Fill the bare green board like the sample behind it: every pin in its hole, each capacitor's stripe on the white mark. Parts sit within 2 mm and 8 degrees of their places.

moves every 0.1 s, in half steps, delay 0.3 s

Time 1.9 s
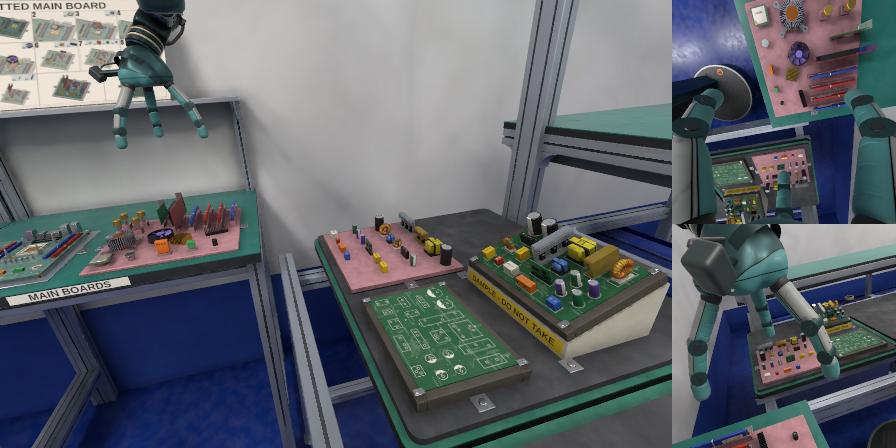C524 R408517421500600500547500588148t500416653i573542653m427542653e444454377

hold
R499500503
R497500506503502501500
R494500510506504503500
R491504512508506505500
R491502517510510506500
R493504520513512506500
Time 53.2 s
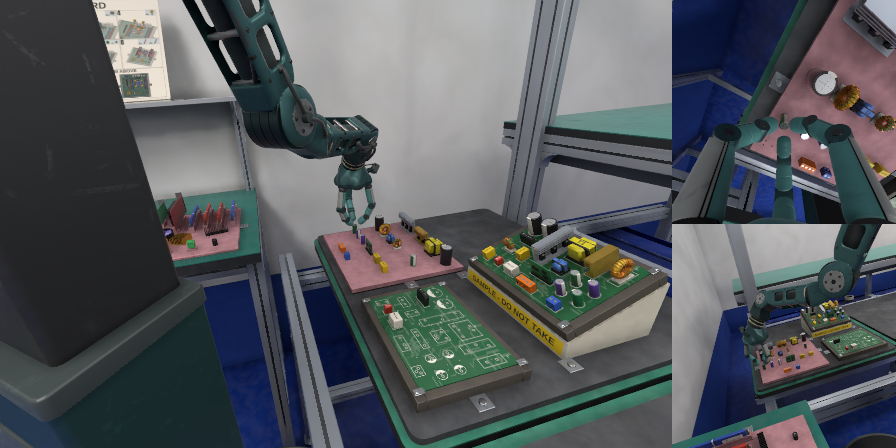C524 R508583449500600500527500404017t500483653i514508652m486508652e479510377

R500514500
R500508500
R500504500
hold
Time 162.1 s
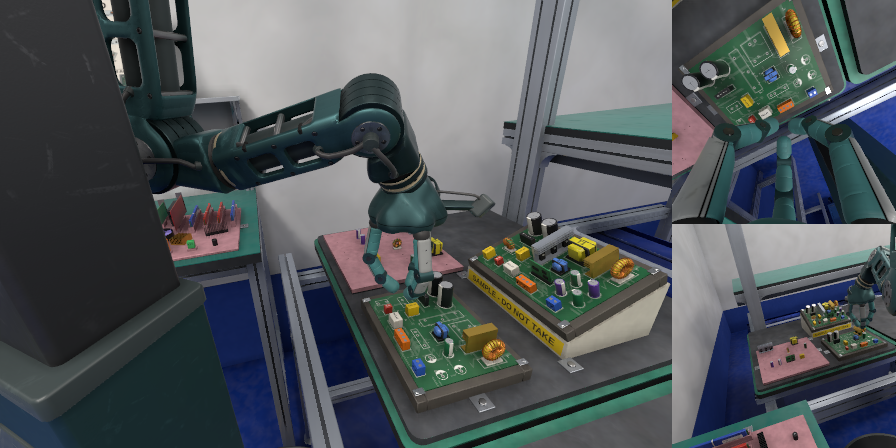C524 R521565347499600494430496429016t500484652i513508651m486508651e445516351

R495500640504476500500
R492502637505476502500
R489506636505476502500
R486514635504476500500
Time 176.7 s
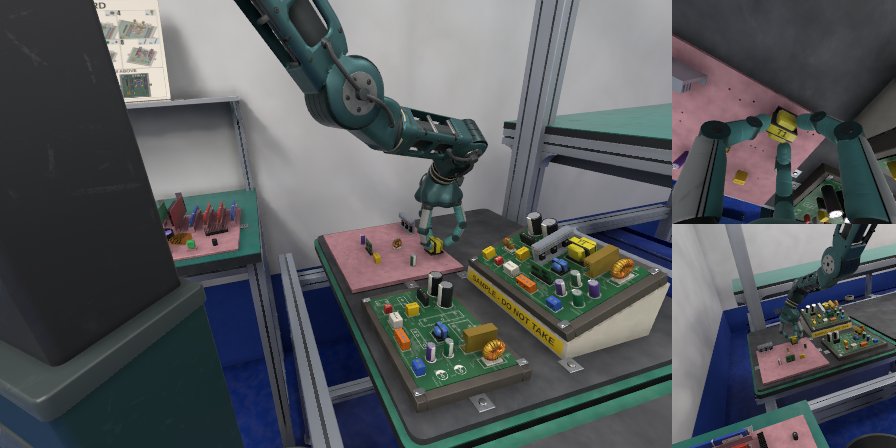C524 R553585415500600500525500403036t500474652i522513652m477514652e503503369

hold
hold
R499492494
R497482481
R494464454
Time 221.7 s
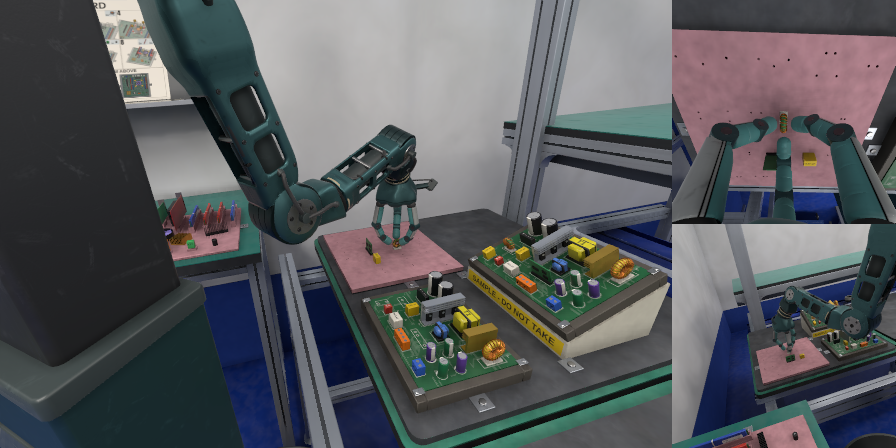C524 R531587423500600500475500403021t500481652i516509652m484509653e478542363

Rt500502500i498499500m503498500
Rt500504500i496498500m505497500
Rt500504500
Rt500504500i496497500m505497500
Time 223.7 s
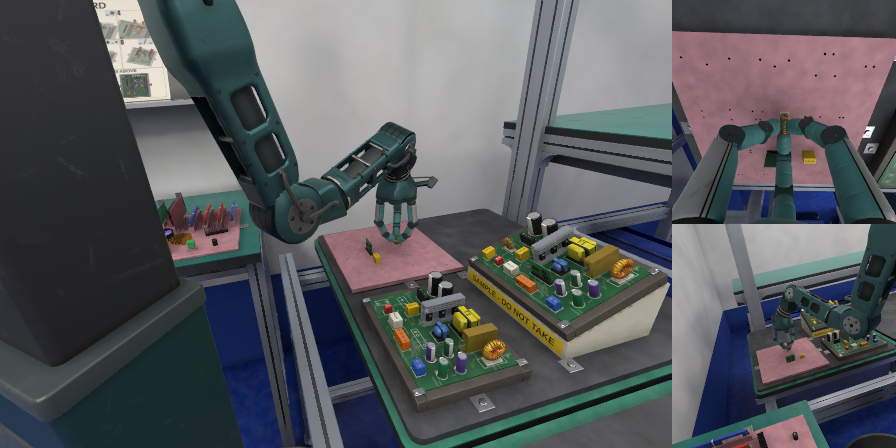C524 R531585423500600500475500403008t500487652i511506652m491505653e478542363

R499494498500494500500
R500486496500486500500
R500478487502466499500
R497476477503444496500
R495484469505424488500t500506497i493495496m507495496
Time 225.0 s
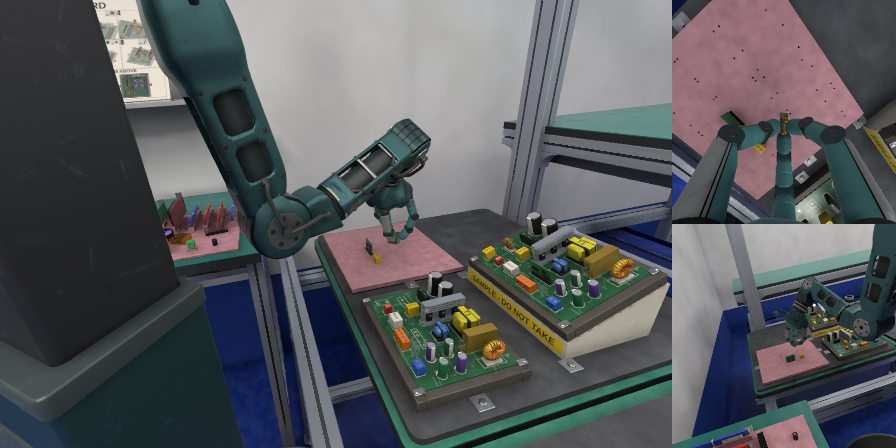C524 R530580412521596518561502420007t500487652i510506652m491505652e474544356

R495500478498454461500i494495497m506495497
R496502471486440451500i494495497m506495497
R494502462472428442500i494495496m506495496
R493500461461422441500i494494496m506495496
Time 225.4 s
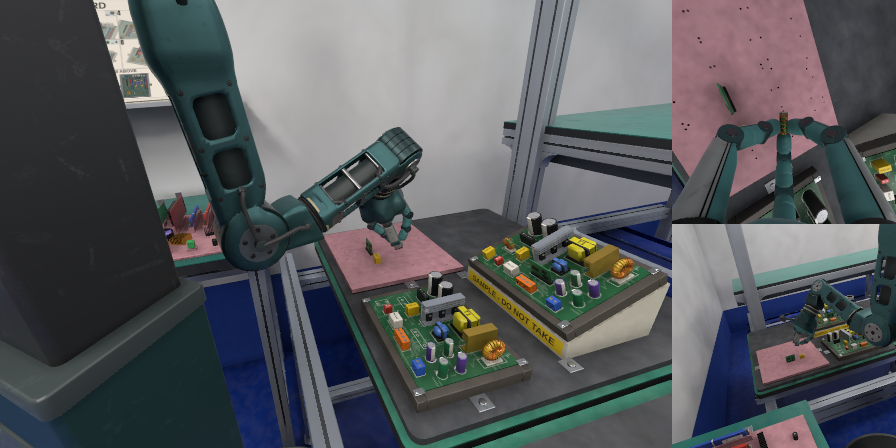C524 R529580408537587532582485445008t500487652i511506652m491505652e466545351

R493500461454422445500t500506497i493494495m507495495
R494500462446426451500t500507497i492493495m508494495
R494500462440428454500t500508496i492493494m509493494
R494500462438426458500i492493495m509493495
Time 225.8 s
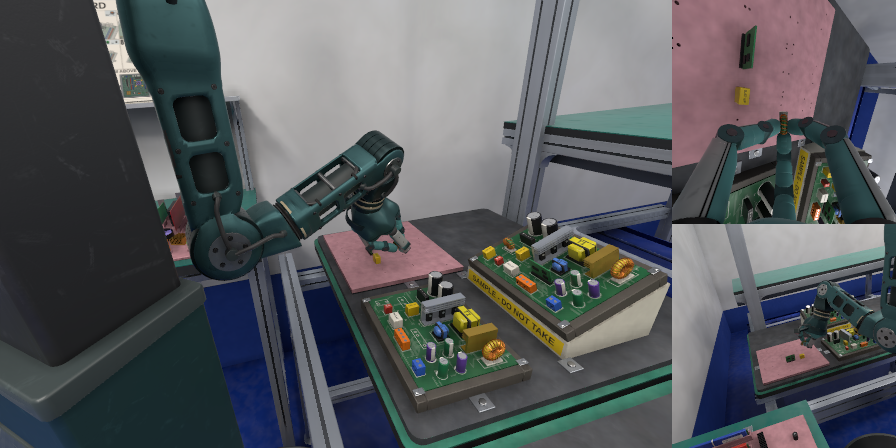C524 R529580401551576540584446495007t500487652i510506652m491505652e458545347

R496500462435426461500i492493495m509493495
R496498462433426469500i492493495m508493495
R496498462430424478500i492492495m508493494
R499498462429420489500i492492495m508493494
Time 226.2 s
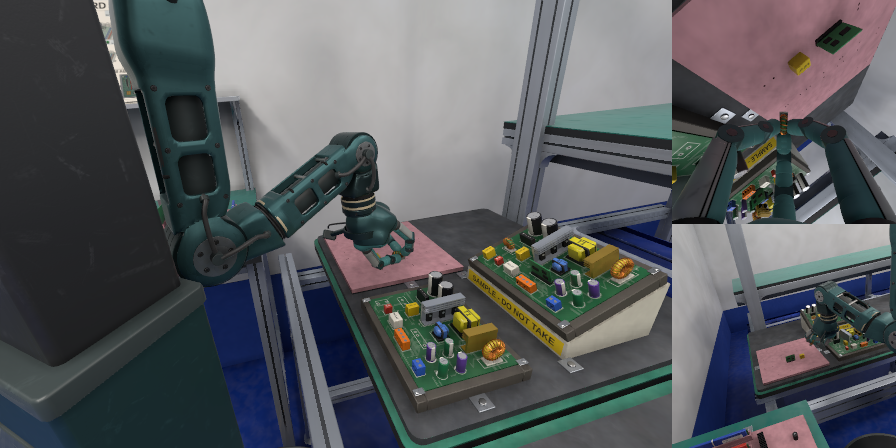C524 R527580393555574538547435559007t500487651i510506652m491505652e454545343

R500498464430420500500i492492495m508493495
R500498469444432509500i492492495m508493495
R499500476459444517500i492492495m508493495
R499500480467452519500i492492495m508493495
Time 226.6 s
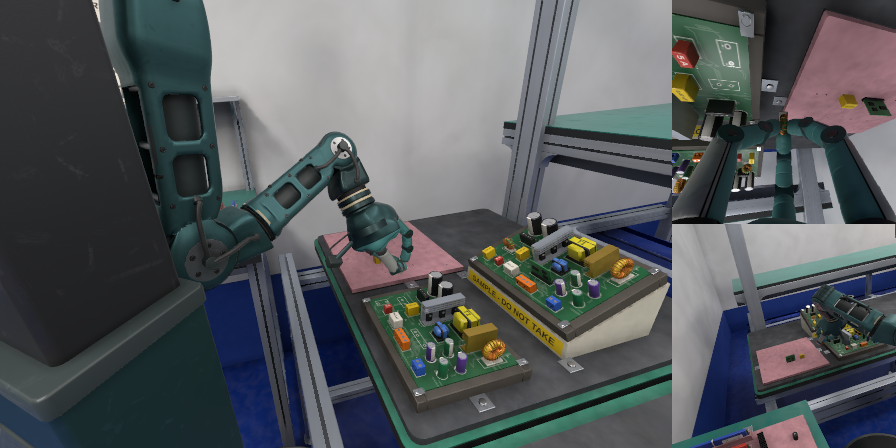C524 R526580384548583529491471595007t500487651i510506652m491505652e452545339

R499500480467450519500i492492495m508493495
R499500476467432528500i492492495m508493495
R500500469466414535500i492492495m508493495
R500502466477416525500i492492495m508493495
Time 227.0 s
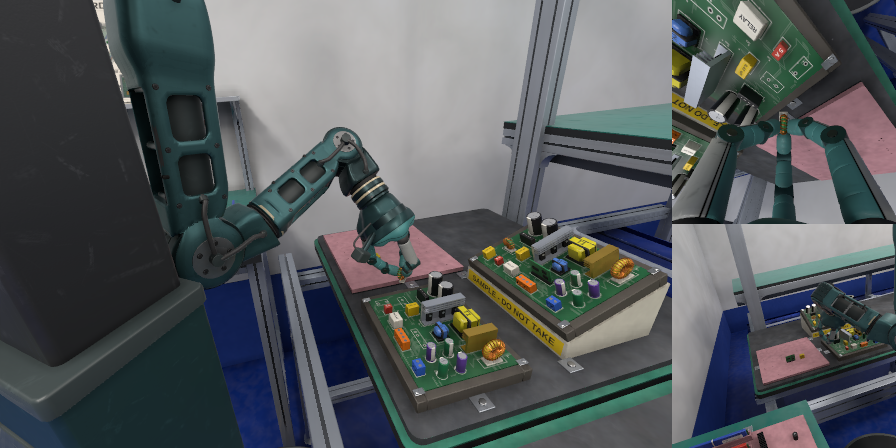C524 R526580378528594516450500587007t500487651i510506652m491505652e454545342

R499508471489430513500i492492495m508493495
R495510482496456505500i492492495m508493495
R495508491497478499500i492492495m508493495
R498506496499490498500t500507497i494493496m506494496
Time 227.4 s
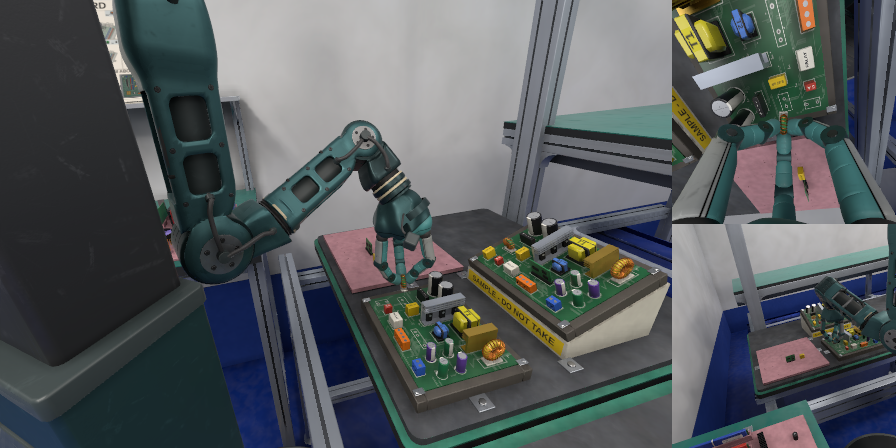C524 R525580372503600504412501547007t500487651i510506652m491505652e456545345

R500506500t500506498i495494497m504495497
R500504500i495494497m504495497
Rt500506497i495494497m504495497
Ri495494497m505495497
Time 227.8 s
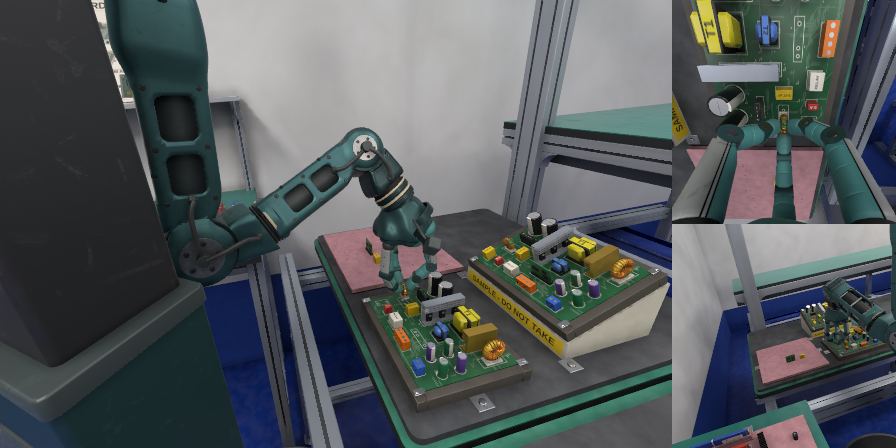C524 R525582369501600502404500526007t500487651i510506652m491505652e452545343

Ri495493496m505495497
Ri495493496m505495497
Ri495493496m504495497
Ri495493497m504495497
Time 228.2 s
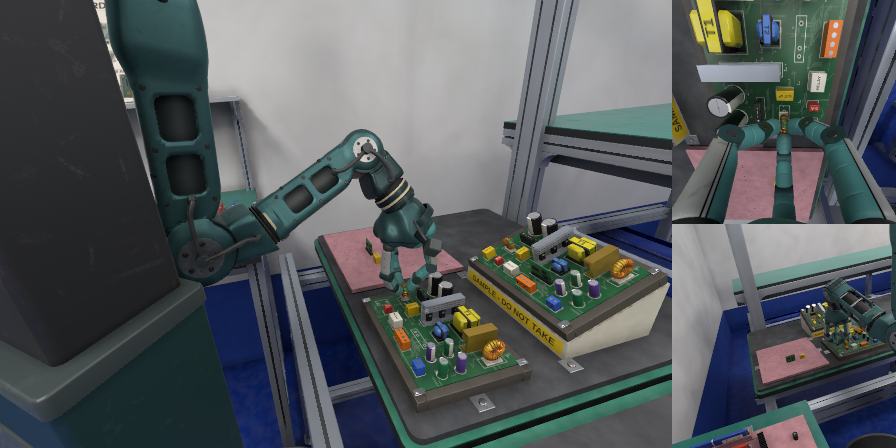C524 R525583369501600502403500526007t500487652i511506652m491505652e452545343

Ri495493497m504495497
Ri495493497m504495497
R500502500503500501500i495493496m504495497
R500504500i495493496m504495497
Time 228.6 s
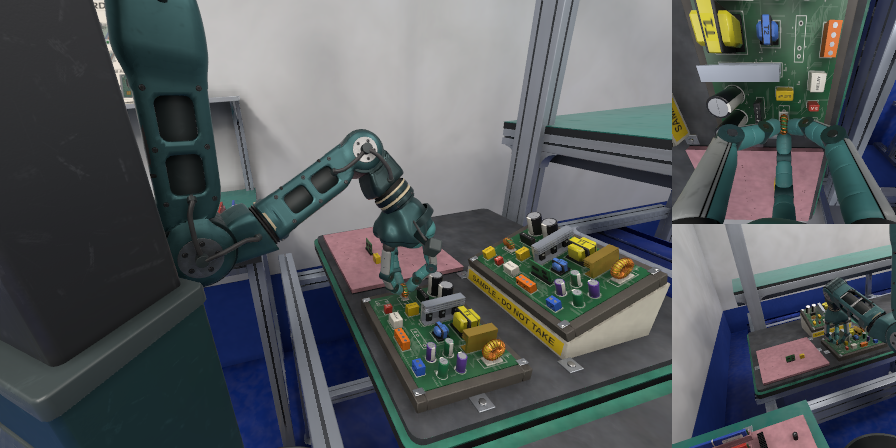C524 R525583369501600502404500526007t500487652i511506652m491505652e452545343

R500506500i495493496m504495497
R500506500i495493496m504495497
R500504500i495493496m504495497
R500504500i495493496m504495497
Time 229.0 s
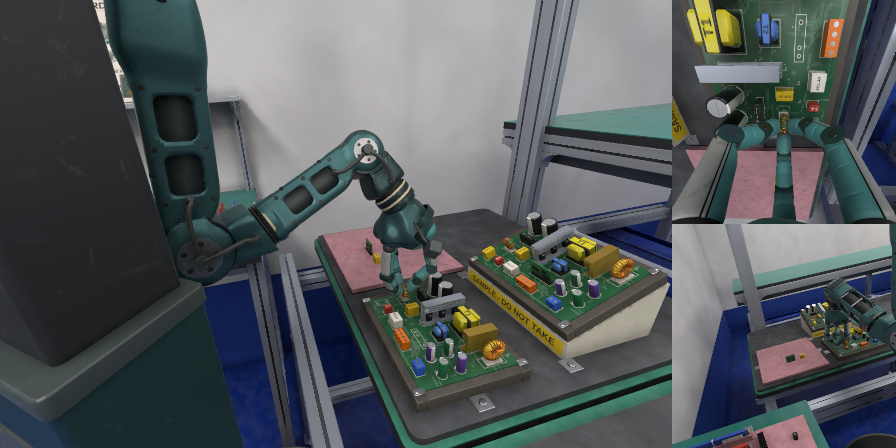C524 R525583369500600503404500526007t500487652i511506652m490505652e451545343

Rt500507497i495493497m504495497
Ri495493497m504495497
Ri495493497m504495498
Ri495493496m504495497
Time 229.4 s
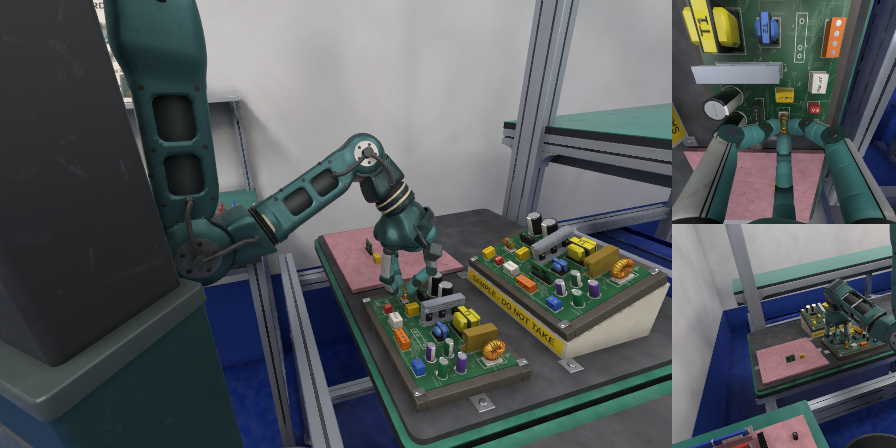C524 R525584369500600503404500526007t500487652i511506652m490505652e451545343

R500500500i495493496m504495497
R500502500i495493496m504495497
R500506500t500505498i496495497m503496498
Rt500502499i499498499m501499499
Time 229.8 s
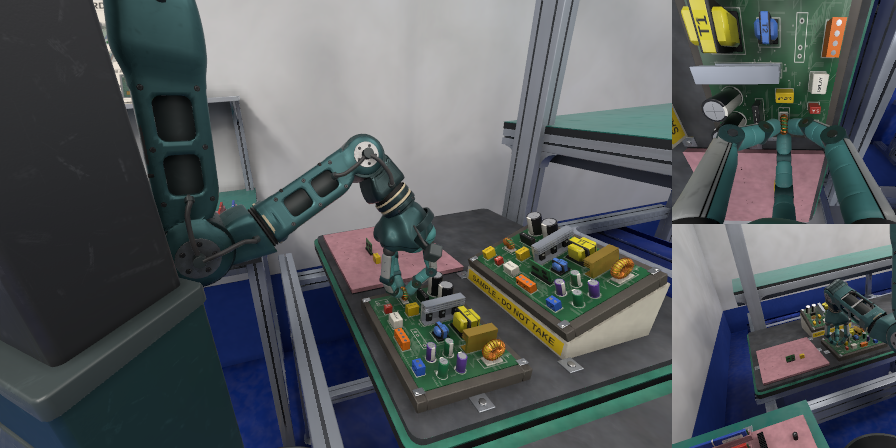C524 R525584369500600503404500526008t500488652i511506652m490506652e451545343

Rt500499500i501500500m499500500
Rt500499500i501501500m499501500
Rt500498500i502501500m498501500
Rt500498500i502501500m498501500
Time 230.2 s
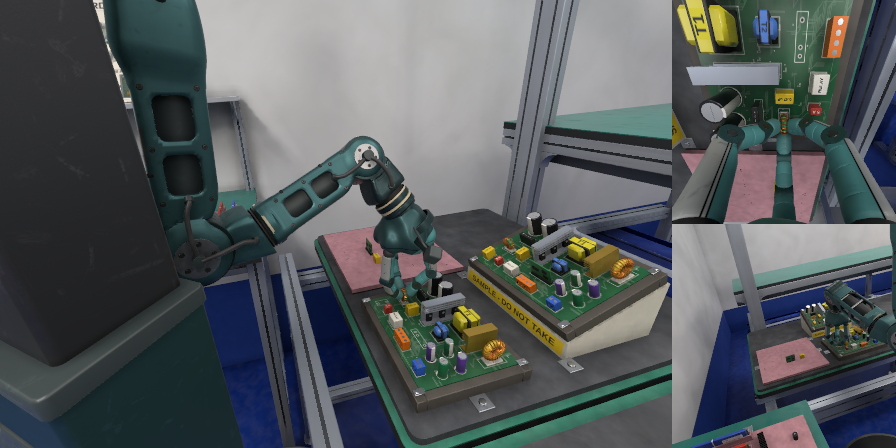C524 R525585369500600503404500526008t500487652i511506652m490506652e451545343

Rt500496500i503502500m497502500
Rt500497500m496503500
hold
hold
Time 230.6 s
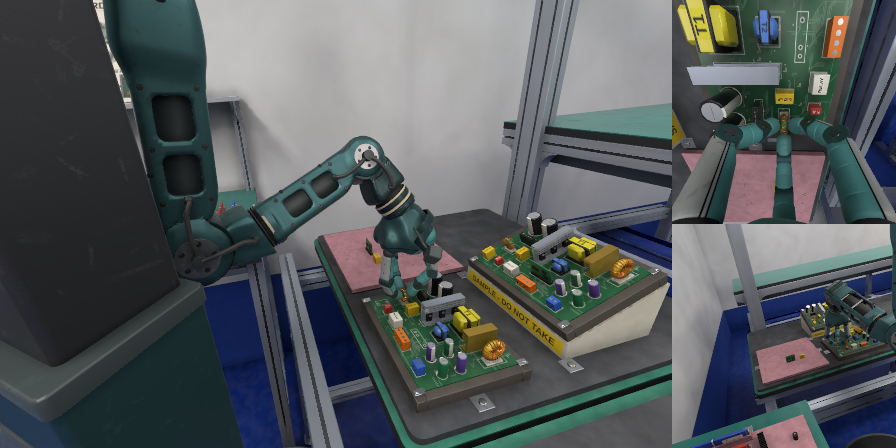C524 R525585369500600503404500526013t500485652i513507652m488507652e451545343

Ri501501500
hold
Rt500499500
hold
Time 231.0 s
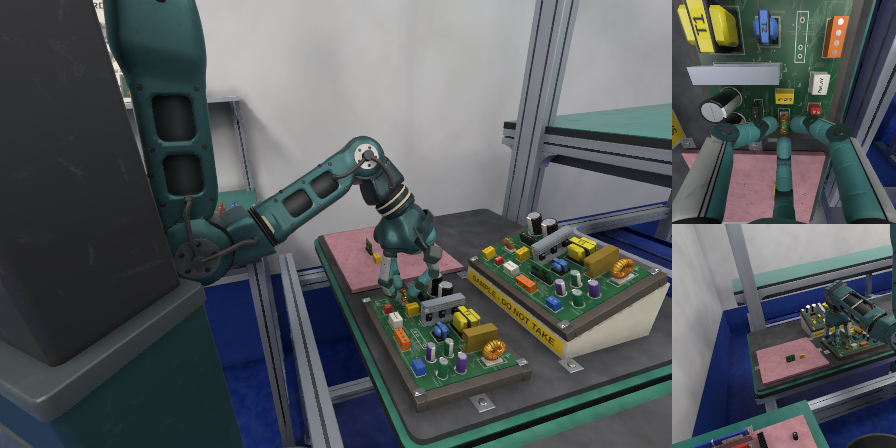C524 R525585369500600503404500526020t500482652i516509652m484509652e451545343

hold
R500492500
R499484503
R498476517
R493472535
R487480567
R482490597498502501500t500502500i498499500m502499500
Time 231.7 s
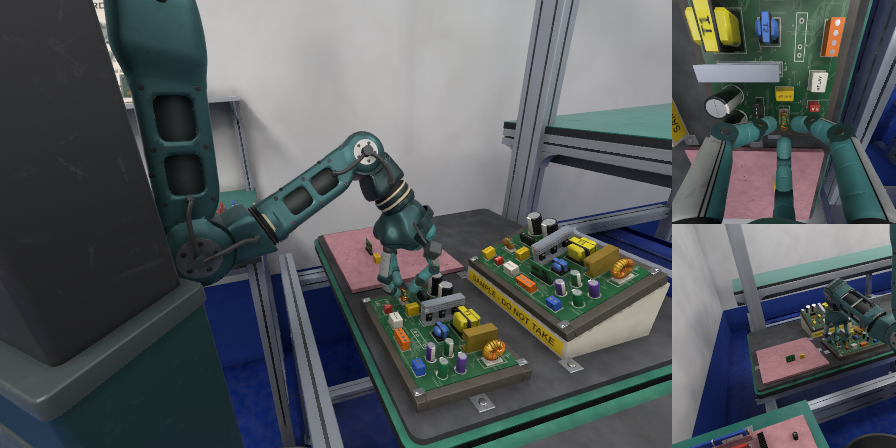C524 R525583370501600503404500526021t500481652i516509652m484509652e451545343

R477498622t500501499i498499499m502499499
R474500633498500501500t500504498i494497497m506496497
R473500635498500501500t500503500i498499500m502499500
R475500630t500501500i498499499m502499499
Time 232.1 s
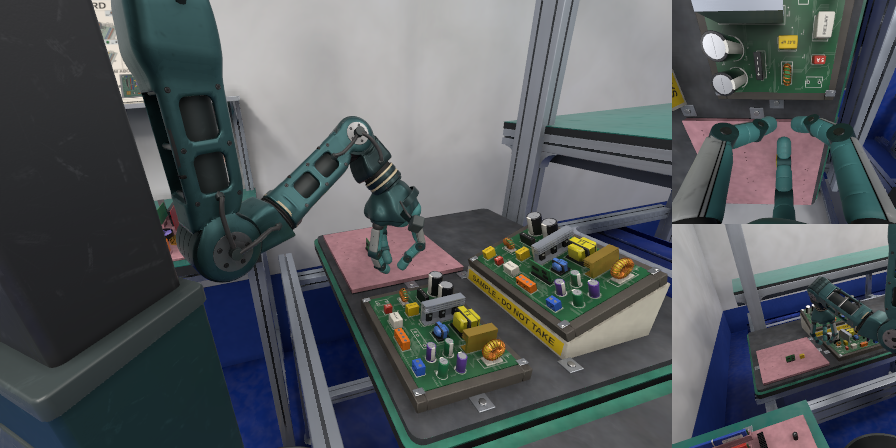C524 R521579386501600502404500527019t500482652i516509652m485509652e458545346

R479504612499500503500t500503499i495497498m505497498
R482508592t500499501i502501501m498501501
R489510557t500501500i499499500m501499500
R494508528t500499501i503501502m497502502
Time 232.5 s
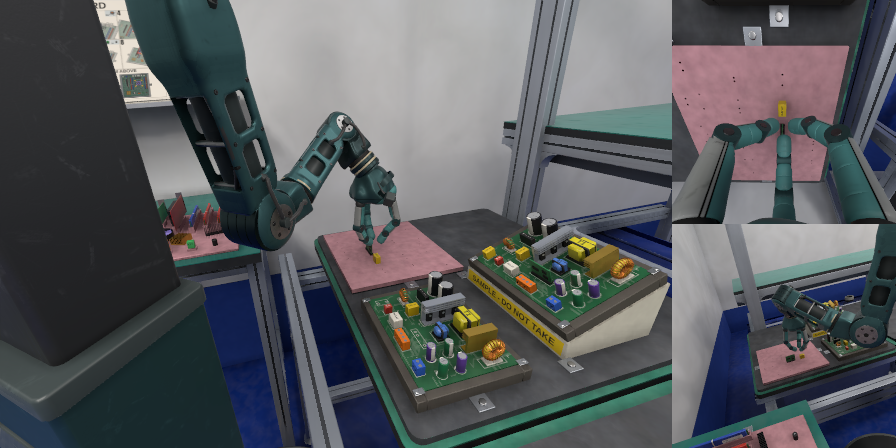C524 R516580414501600500404501527012t500485651i512507651m488507651e468544361

R498506510i500500501m501500500
R501504502t500503499i496497498m505497498
R502504499t500500501i500500501m500500501
Rt500503499i496498498m503498499
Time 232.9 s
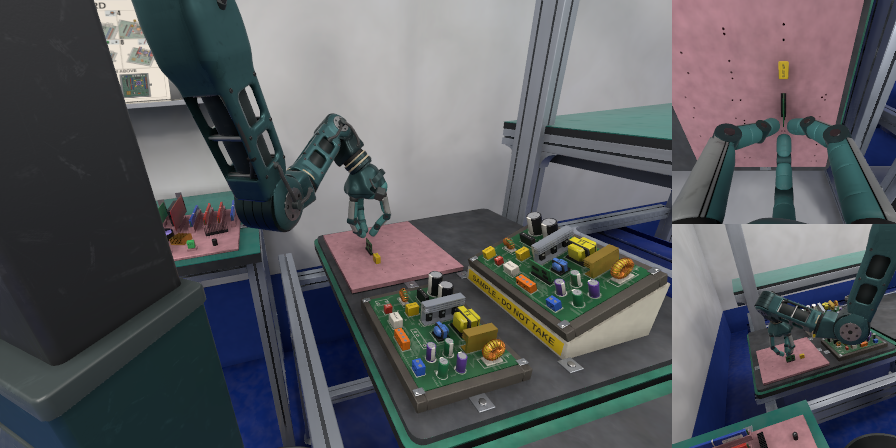C524 R514581425500600500404500527012t500485652i512507651m488507651e471541371

Rt500499501i503502502m496502502
hold
hold
R500504500t500497501i503502501m497502501
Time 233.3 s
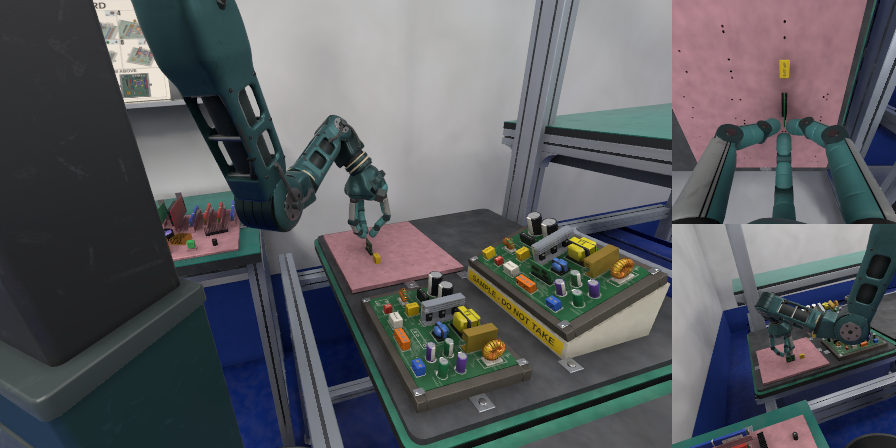C524 R514582425500600500404500527007t500487651i510506651m491505651e471541371

R500510500t500498500i502501500m498501500
R500516500
R500518500
R500514500
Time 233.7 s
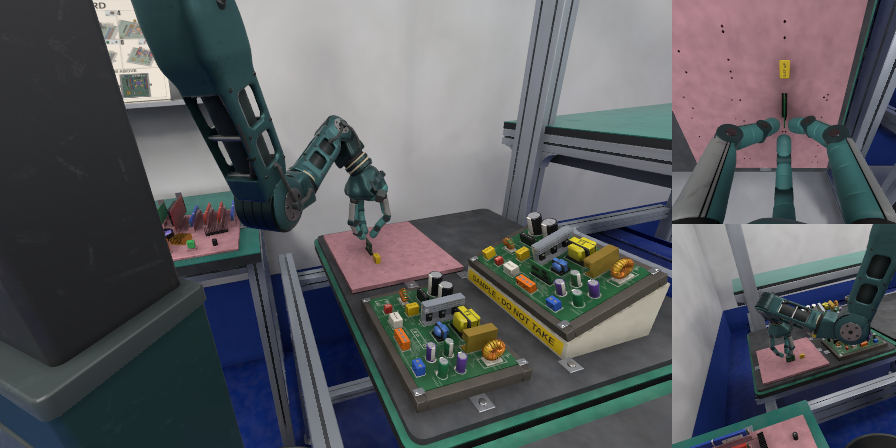C524 R514583425500600500404500527014t500484653i513508653m487508653e471541371

R500510500
hold
hold
Rt500502500i498499500m502499500
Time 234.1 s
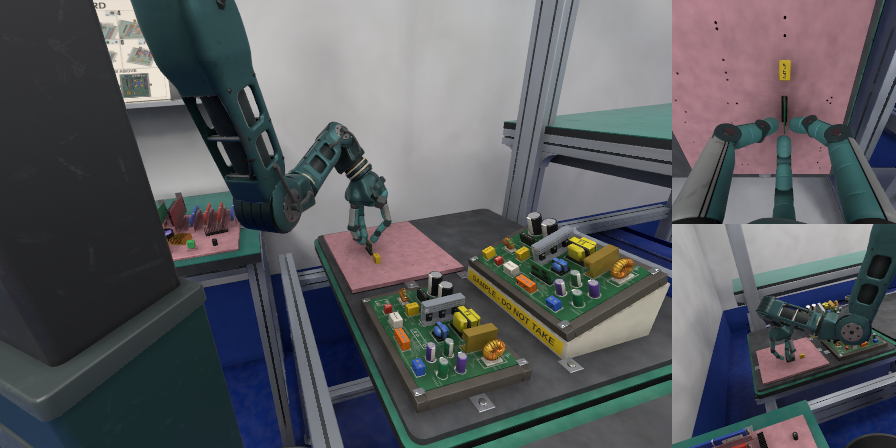C524 R514586425500600500404500527016t500484652i514508652m486508652e471542371

Rt500505500i496498500m504498500
Ri496498500
Rt500505500i496497500m504498500
Rt500505500i495497500m504498500
Rm504498500
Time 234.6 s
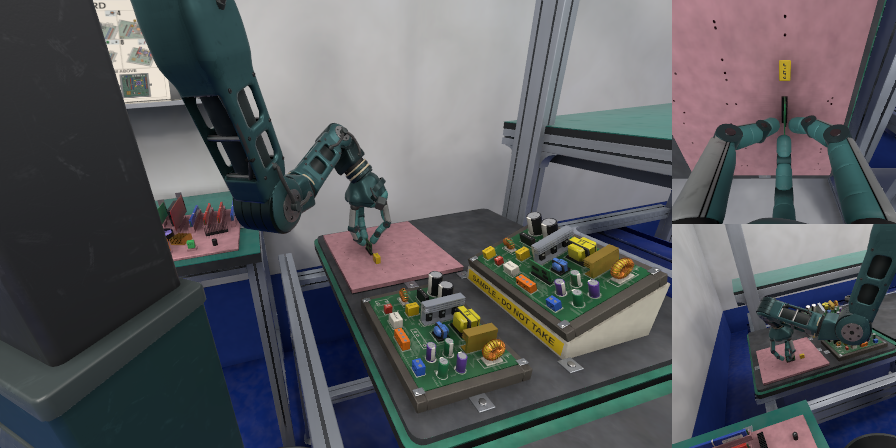C524 R514586425500600500404500527013t500486652i513507653m487507652e471542371

Rt500505500i495497500m505497500
Rt500502499i497498498m503498498
Rt500505497i493496495m507496495
Rt500508495i489494492m511494492
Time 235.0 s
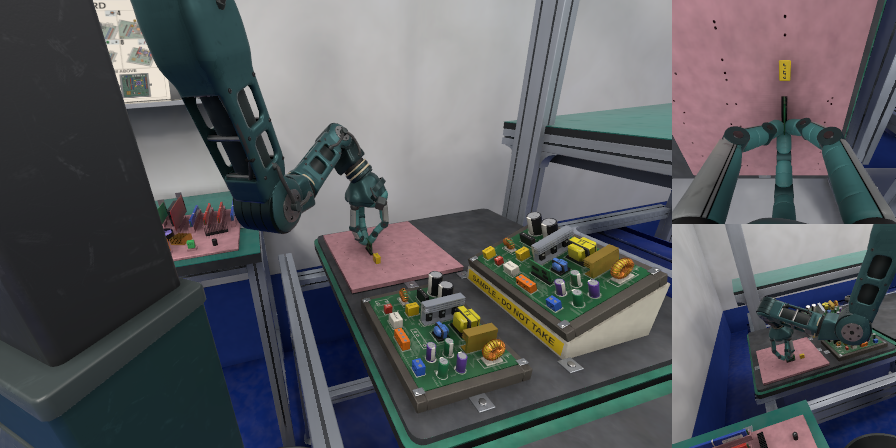C524 R514586425500600500404500527003t500491653i509505653m491505653e471542371

Ri489493493
R500496500
R500492500
R500486500
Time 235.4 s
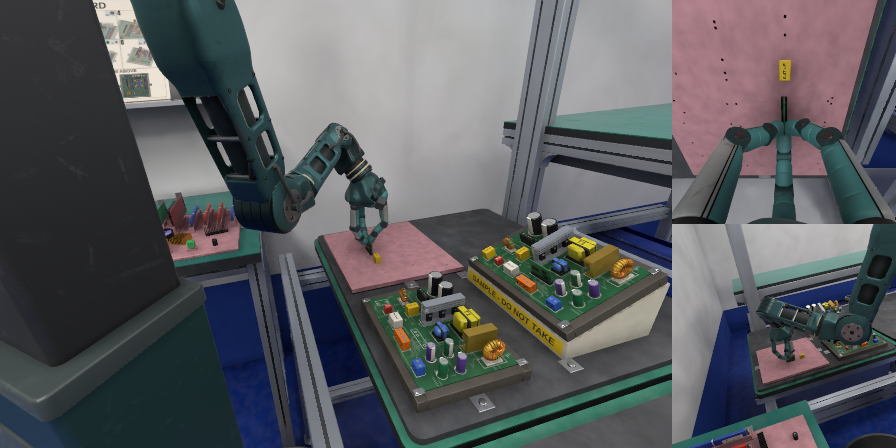C524 R514586425500600500404500527000t500492652i507504652m492504652e471542371

R500486500
R500490500
hold
hold
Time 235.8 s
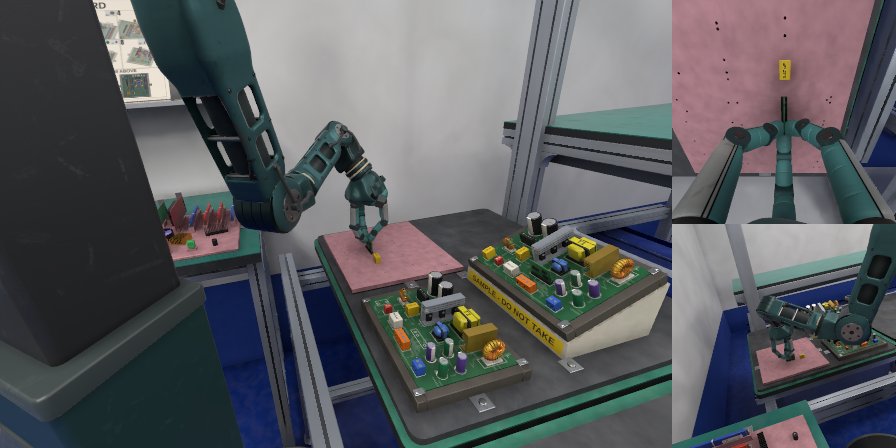C524 R514585425500600500404500527000t500492652i507504652m493504652e471542371

hold
R499494494
R501484484499502498500
R507468461
R511454434
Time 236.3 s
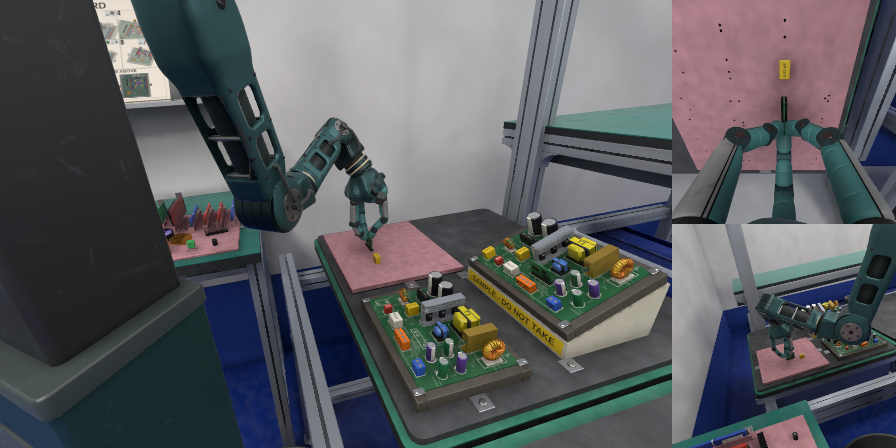C524 R514584425500600500404500527000t500492652i507504652m493504652e471541371

R516452404
R518460383498500501500
R518476374
R519490371
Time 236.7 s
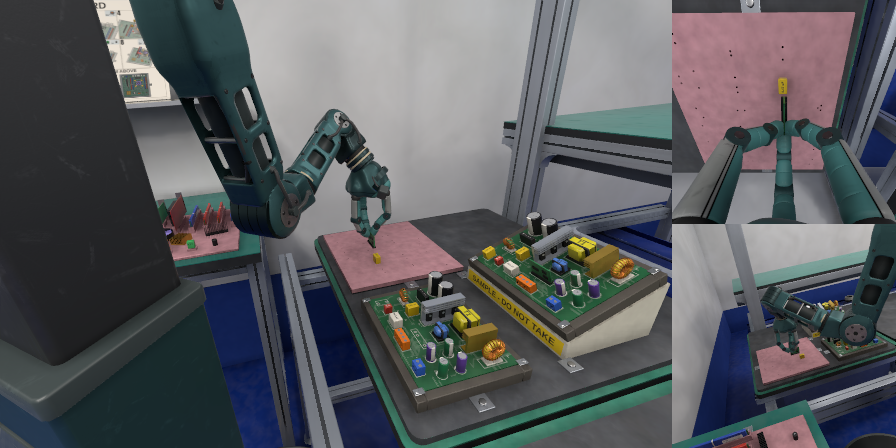C524 R515577417500600500404500528000t500492652i507504652m493504652e470543367

R521498370
R519500371
R519502371497500499500
R519504375
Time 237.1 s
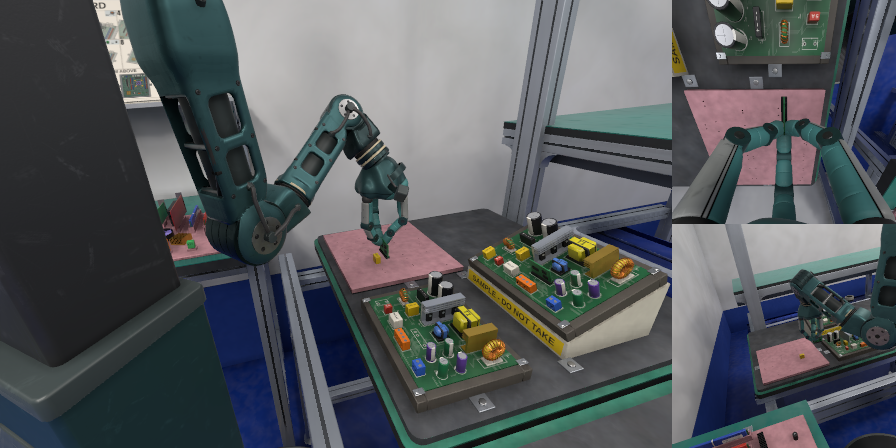C524 R519571391500600500404500528000t500492652i507504652m493504652e464545352

R517514390
R515526411
R511536443497500499500
R506540468
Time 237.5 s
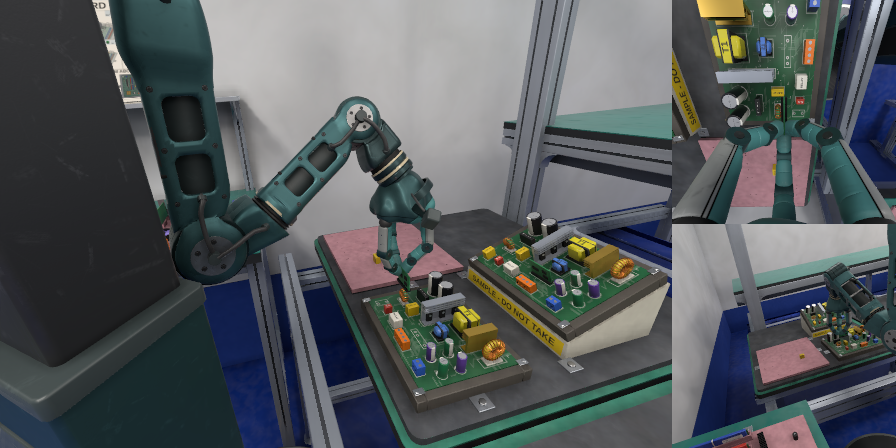C524 R523572363500600500404500528000t500492652i507504652m493504652e454545345

R503532487
R501520497t500508495i490494494m509494494
R500512500
R500506500
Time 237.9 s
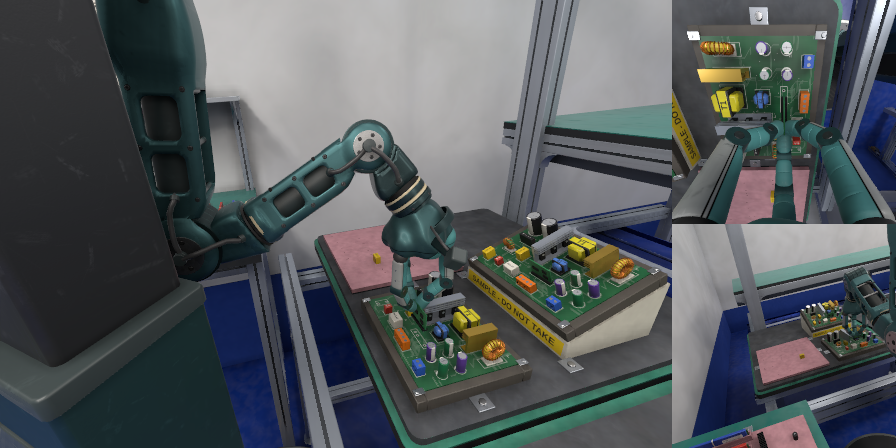C524 R526578350500600499404500528000t500492652i507504652m493504652e448544346

R500504500
hold
hold
hold
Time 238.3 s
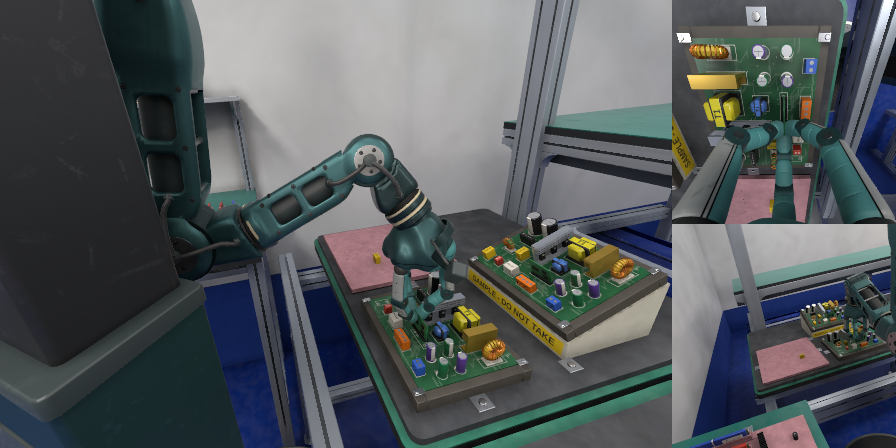C524 R526581349500600499404500528000t500492652i507504652m493504652e447544346

hold
R501502502498500501500
R501504502499500503500
R502504499499500503500
R502504499
R500504500
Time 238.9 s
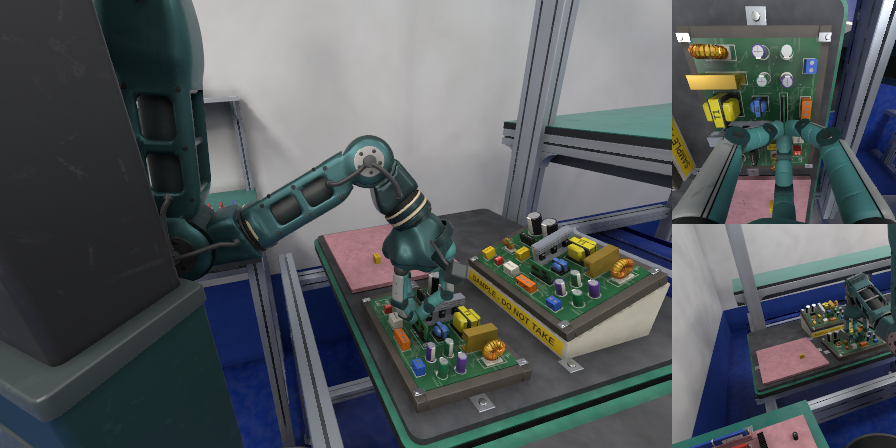C524 R526582349500600498404500528000t500492652i507504652m493504652e447544346

R498504501
hold
R500502500
hold
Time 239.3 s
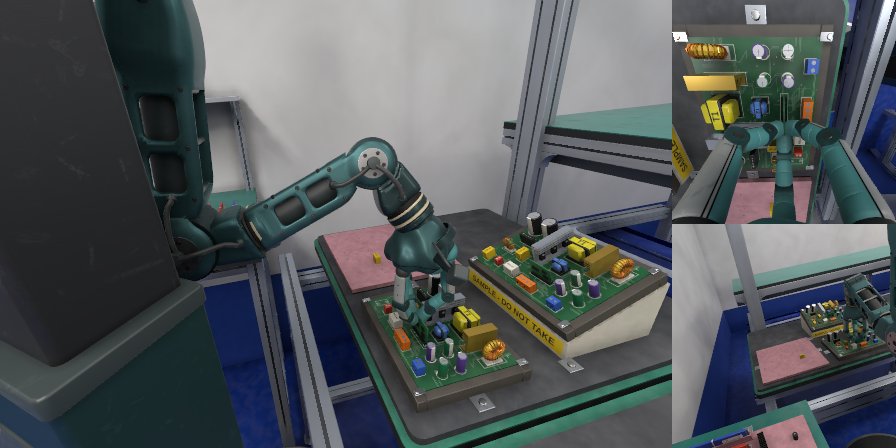C524 R526583349499600498404499528000t500492652i507504652m493504652e447544346

hold
R500502500
R500504500t500506497i493495496m507495496
R500504500t500502499i497498499m502498499
R500502500t500499500i501500500m499500500
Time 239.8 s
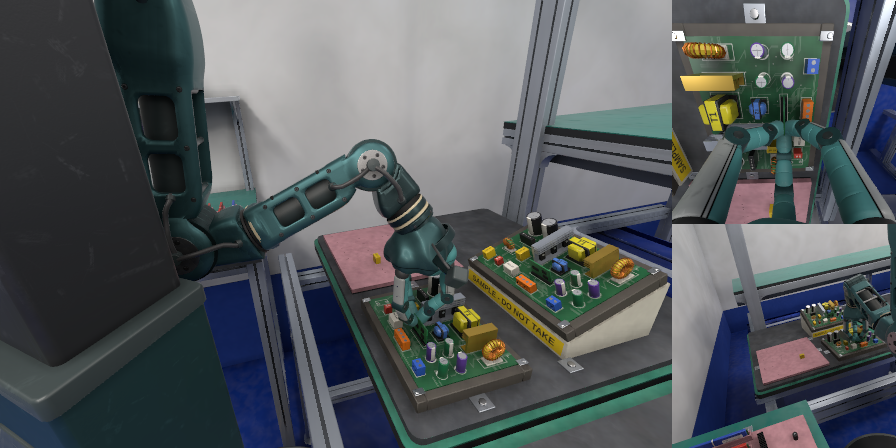C524 R526583349499600498404499528000t500492652i507504652m493504652e447544346

Rt500499500i501501500m499501500
Rt500498500i502501500m498501500
Rt500498500i502501500m498501500
Rt500495500i504503500m496502500
